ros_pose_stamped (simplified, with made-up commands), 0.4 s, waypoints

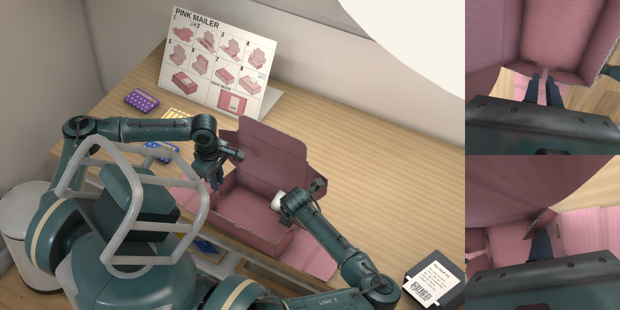R 513 -88 800, 41 28 -87, 4 -96 -29, 0. L 492 125 831, 6 -7 -100, -100 3 -7, 14. Base. Camera -535 -647 2340, 55 39 -74, 53 -85 -5
right_pose: {position: {x: 0.5126, y: -0.0876, z: 0.8003}, orientation: {x: -0.967, y: 0.013, z: -0.207, w: 0.147}}
right_gripper: {position: 0.0000}
left_pose: {position: {x: 0.4916, y: 0.1245, z: 0.8311}, orientation: {x: 0.693, y: -0.719, z: 0.048, w: 0.002}}
left_gripper: {position: 0.0143}
base: {forward: 0.0000, left: 0.0000, turn_left: 0.000}

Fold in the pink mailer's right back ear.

right_pose: {position: {x: 0.4982, y: -0.1237, z: 0.8552}, orientation: {x: -0.957, y: 0.015, z: -0.187, w: 0.220}}
left_pose: {position: {x: 0.4915, y: 0.1247, z: 0.8242}, orientation: {x: 0.693, y: -0.719, z: 0.044, w: 0.004}}
left_gripper: {position: 0.0154}
base: {forward: 0.0001, left: 0.0000, turn_left: 0.000}
